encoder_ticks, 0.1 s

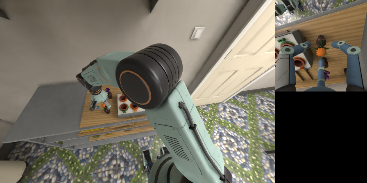R joints -43 31 88 -7 55 1, 389 372 121, 0 0 -100, 71 71 0, 65, tips 0 -40 147, 35 20 147, -35 21 146. Torso joints 247. Base. Camera 48 198 668, 60 -10 -79, -16 -99 0
1561,2401,3049,1966,2669,2065,65,0,-40,147,35,20,147,-35,21,146,247,0,0,2048

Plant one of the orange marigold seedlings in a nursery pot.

1566,2428,3065,1962,2624,2068,57,0,-35,147,31,18,147,-31,19,146,247,0,0,2048
